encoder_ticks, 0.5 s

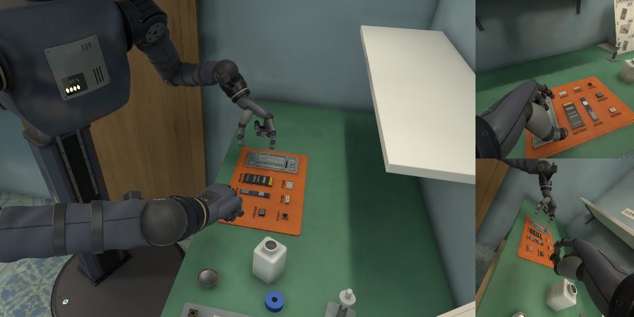R joints 77 33 -93 87 -49 40 108, 518 15 118, 5 35 -94, -12 93 34, 0, tips 33 78 95, 29 109 122, 6 40 64, -10 38 59, -22 38 54. L joints -29 34 21 139 35 -64 51, 394 309 95, 27 -42 -87, -89 -45 -5, 47, tips 14 -4 124, 15 -89 126, 6 -44 74, -10 -40 66, -21 -39 60. Torso joints 715. Camera 848 -370 670, -48 63 -61, 79 62 1
2924,2425,986,3043,1486,2507,3282,0,33,78,95,29,109,122,6,40,64,-10,38,59,-22,38,54,1721,2433,2288,3634,2444,1319,2629,47,14,-4,124,15,-89,126,6,-44,74,-10,-40,66,-21,-39,60,715

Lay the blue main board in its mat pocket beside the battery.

done
